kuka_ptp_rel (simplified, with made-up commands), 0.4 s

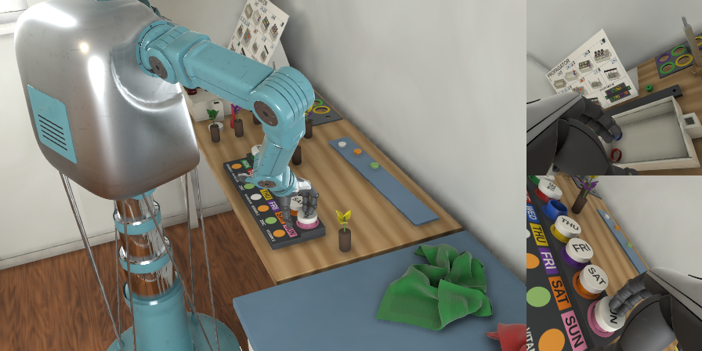R joints 17 91 -87 126 -37 -37 116, 227 -382 68, 3 1 -100, 100 9 3, 54, tips 15 12 125, 21 82 125, 4 81 125. L joints 18 57 -8 112 45 -77 28, 471 400 243, 0 0 -100, -100 -8 0, 47, tips 15 -16 125, 21 -78 126, 4 -78 126. Torso joints 414. Base. Camera -688 -1311 983, 56 64 -52, 72 -69 -8

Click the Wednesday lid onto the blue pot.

R: PTP_REL {A1 9.02, A2 10.25, A3 -2.51, A4 10.43, A5 10.77, A6 1.70, A7 -7.41}
R: GRIP(55.1)
R: SET_index({index_x 0.0, index_y -1.4, index_z -0.1})
R: SET_middle({middle_x -0.1, middle_y -1.9, middle_z 0.0})
L: PTP_REL {A1 4.82, A2 -4.91, A3 -5.98, A4 3.18, A5 -4.95, A6 -4.53, A7 3.77}
L: GRIP(59.4)
L: SET_thumb({thumb_x -0.3, thumb_y 5.3, thumb_z 0.0})
L: SET_index({index_x 0.0, index_y -7.2, index_z 0.0})
L: SET_middle({middle_x 0.0, middle_y -6.4, middle_z 0.1})
SET_torso({t1 -2.7})
